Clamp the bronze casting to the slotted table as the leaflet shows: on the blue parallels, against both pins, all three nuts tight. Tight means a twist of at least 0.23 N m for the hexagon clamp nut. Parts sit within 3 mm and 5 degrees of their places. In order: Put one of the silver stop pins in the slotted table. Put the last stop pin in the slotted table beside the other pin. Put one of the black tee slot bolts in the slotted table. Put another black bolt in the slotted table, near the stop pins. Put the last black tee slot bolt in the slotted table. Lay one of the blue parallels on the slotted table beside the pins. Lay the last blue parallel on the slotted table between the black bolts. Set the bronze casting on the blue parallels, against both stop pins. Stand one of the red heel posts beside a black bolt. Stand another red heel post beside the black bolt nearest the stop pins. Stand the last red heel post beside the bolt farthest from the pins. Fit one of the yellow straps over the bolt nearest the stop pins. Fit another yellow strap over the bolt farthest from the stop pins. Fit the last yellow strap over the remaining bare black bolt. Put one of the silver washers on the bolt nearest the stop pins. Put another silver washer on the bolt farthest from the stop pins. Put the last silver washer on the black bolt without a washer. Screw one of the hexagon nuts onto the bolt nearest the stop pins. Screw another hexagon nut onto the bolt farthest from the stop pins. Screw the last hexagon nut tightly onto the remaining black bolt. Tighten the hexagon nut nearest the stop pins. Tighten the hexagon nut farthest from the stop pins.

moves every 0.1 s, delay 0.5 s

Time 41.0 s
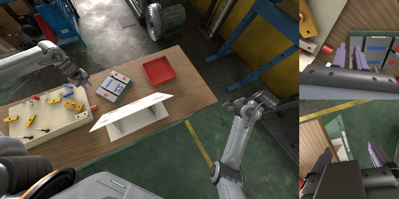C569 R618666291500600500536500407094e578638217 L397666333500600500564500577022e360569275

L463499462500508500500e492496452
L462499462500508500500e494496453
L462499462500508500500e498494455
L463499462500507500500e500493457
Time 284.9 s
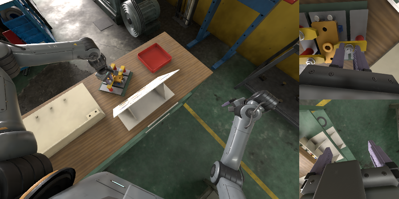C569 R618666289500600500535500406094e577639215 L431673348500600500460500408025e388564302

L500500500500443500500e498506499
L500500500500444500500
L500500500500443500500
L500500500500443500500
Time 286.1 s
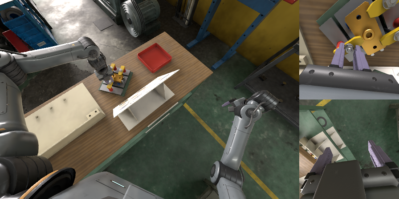C569 R618666289500600500535500406094e577638215 L431673348500600500581500559025e385573299

L500499500500443500500
L500500500500443500500
L500501500500443500500
L500500500500443500500
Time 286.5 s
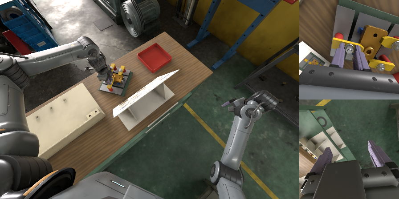C569 R618666289500600500535500406094e577639215 L431673347500600500507500600025e384576298

L500500500500447500500e499503498
L500500500500468500500
L501500501500489500500
hold
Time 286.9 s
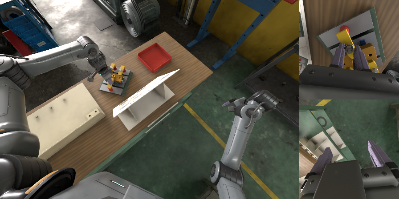C569 R618666289500600500535500406094e578638215 L431673347500600500428500570025e384578298

hold
L500500499500501499475
hold
L499500500500500500500
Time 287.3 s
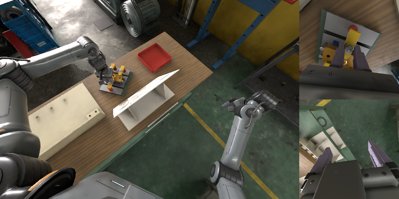C569 R618666289500600500535500406094e577638215 L431673347500600500400500506025e384580298

hold
hold
hold
L500500500500504500500
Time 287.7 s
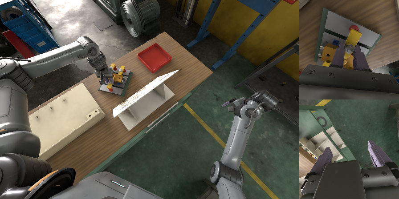C569 R618666289500600500535500406094e577639215 L431673347500600500400500504025e384580298

L500500500500524500500
L500500500500546500500
L500500500500555500500e501493502
L500500500500556500500
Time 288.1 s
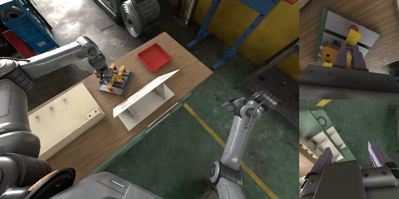C569 R618666289500600500535500406094e577639215 L431673347500600500400500504016e384580297

L500500500500557500500
L500500500500557500500
L500500500500557500500
L500500500500557500500e502492503
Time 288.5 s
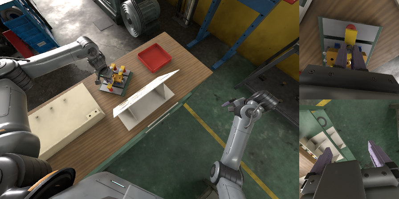C569 R618666289500600500535500406094e577639215 L431673347500600500405500530016e384579298

L500500500500557500500
L500500500500557500500
L501500500500557500500
L501500500500557500500
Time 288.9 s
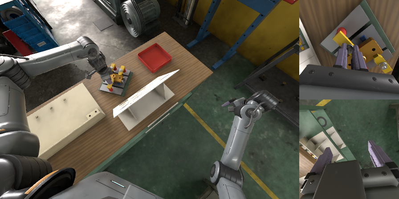C569 R618666289500600500535500406094e577639215 L431673348500600500461500592016e384577298

L500500499500556500500e502492502
L500500499500556500500
L500500500500557500500
L500500500500557500500
